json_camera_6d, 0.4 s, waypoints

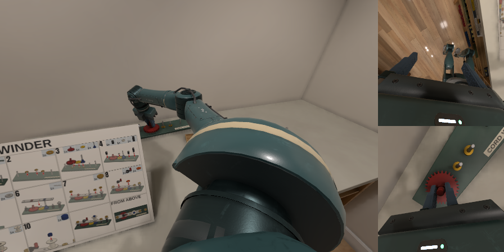R -211 -10 802, 11 63 77, 92 23 -32, 21. L -374 263 -114, 0 83 56, 41 -51 75, 110. Base. Head -66 34. Camera 492, 0 -83 -56
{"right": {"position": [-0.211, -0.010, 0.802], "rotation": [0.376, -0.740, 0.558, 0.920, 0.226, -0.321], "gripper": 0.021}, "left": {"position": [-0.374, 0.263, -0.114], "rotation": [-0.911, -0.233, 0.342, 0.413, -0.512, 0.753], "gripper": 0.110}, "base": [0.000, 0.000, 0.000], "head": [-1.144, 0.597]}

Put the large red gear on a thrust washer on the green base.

{"right": {"position": [-0.211, -0.008, 0.804], "rotation": [0.377, -0.742, 0.555, 0.920, 0.227, -0.320], "gripper": 0.031}, "left": {"position": [-0.374, 0.263, -0.114], "rotation": [-0.911, -0.233, 0.342, 0.413, -0.512, 0.753], "gripper": 0.110}, "base": [0.000, 0.000, 0.000], "head": [-1.144, 0.597]}
